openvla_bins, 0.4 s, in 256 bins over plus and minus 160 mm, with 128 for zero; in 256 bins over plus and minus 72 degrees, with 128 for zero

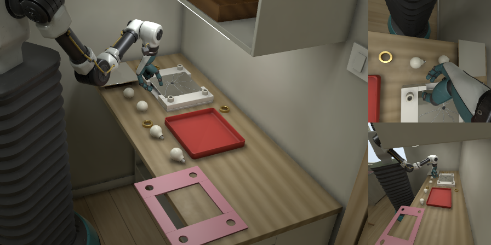R -118 -151 1924, 50 77 40, -85 35 39, 36, tips 15 22 125, 24 72 125, 6 72 125, -10 40 66, -21 39 59. Base. Camera 1033, 6 -83 -55

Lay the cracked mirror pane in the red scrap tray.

123 108 172 132 91 91 95 128 128 128 128 128 128 128 128 128 128 128 128 128 128 128 128 128 128
